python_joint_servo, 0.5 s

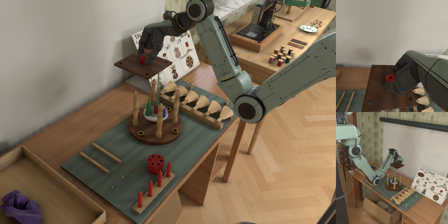R joints -3 24 117 8 -97 32, 674 105 321, 11 43 -90, 96 -26 0, 14, tips 20 32 148, 21 78 150, 8 54 76, -13 52 67. Torso joints 703. Base. Camera 30 777 821, 48 -62 -62, -75 -66 8
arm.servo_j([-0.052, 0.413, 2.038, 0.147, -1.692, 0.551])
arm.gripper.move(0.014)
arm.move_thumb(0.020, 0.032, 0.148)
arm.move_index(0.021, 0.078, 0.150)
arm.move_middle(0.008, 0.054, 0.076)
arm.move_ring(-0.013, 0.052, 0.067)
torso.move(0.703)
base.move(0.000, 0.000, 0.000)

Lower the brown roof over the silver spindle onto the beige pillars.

arm.servo_j([0.054, 0.319, 2.145, 0.243, -1.731, 0.517])
arm.gripper.move(0.000)
arm.move_thumb(0.021, 0.048, 0.145)
arm.move_index(0.022, 0.063, 0.146)
